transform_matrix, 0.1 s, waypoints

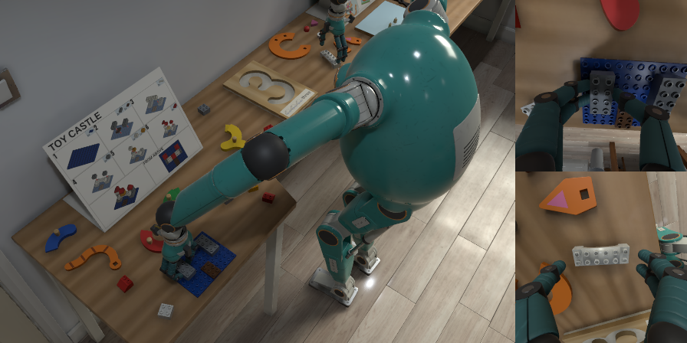R 401 -350 49, -1 0 -100, -92 39 1, 105, tips 0 -61 146, 12 61 147, -12 61 147. L 244 677 27, 0 1 -100, -2 -100 -1, 26, tips 0 22 145, 12 -21 146, -12 -21 146. Base. Camera -289 1073 1195, 38 -52 -77, -80 -59 1
right matrix: -0.393 -0.920 -0.009 0.401 -0.920 0.393 -0.001 -0.350 0.005 0.008 -1.000 0.049; gripper: 0.105; thumb: 0.000 -0.061 0.146; index: 0.012 0.061 0.147; middle: -0.012 0.061 0.147
left matrix: 1.000 -0.020 -0.003 0.244 -0.020 -1.000 0.012 0.677 -0.003 -0.012 -1.000 0.027; gripper: 0.026; thumb: 0.000 0.022 0.145; index: 0.012 -0.021 0.146; middle: -0.012 -0.021 0.146
base: 0.000 0.000 0.000

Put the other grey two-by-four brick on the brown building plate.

right matrix: -0.397 -0.918 -0.008 0.401 -0.918 0.397 -0.003 -0.350 0.006 0.006 -1.000 0.051; index: 0.012 0.061 0.146; middle: -0.012 0.062 0.147
left matrix: 1.000 -0.029 -0.008 0.244 -0.029 -0.999 0.018 0.677 -0.009 -0.018 -1.000 0.030; gripper: 0.011; thumb: 0.000 0.007 0.139; index: 0.012 -0.009 0.142; middle: -0.012 -0.009 0.142
base: -0.001 0.000 0.000
